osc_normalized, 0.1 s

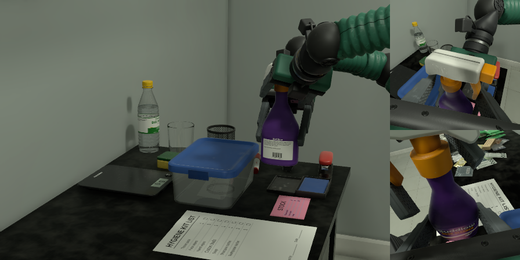R 401 -299 184, 50 61 -62, 77 -64 0, 80. L 396 -302 275, -14 -84 -53, -91 32 -26, 74. Base. Camera 998 796 545, -33 -90 -27, -94 34 0

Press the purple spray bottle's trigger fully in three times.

[0.000, 0.000, 0.000, 0.000, 0.000, 0.000, -0.27, 0.000, 0.000, 0.000, 0.006, -0.002, 0.000, 0.36, 0.000, 0.000, 0.000]
